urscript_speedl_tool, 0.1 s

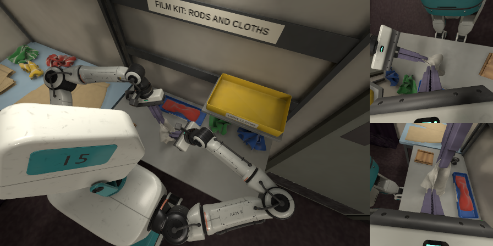R -69 763 363, -52 75 40, 52 -9 85, 2. L -119 688 405, 26 94 -21, -96 28 7, 2. Base. Camera 973, -1 87 49, 100 1 0

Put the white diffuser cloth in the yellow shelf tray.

speedl(in_tool([0.008, 0.006, -0.029, 0.00, -0.10, -0.05]), a=5) # right
rq_move(255) # right
speedl(in_tool([0.008, -0.005, -0.004, 0.11, 0.14, -0.33]), a=5) # left
rq_move(245) # left
set_base([0.000, 0.000, 0.00])
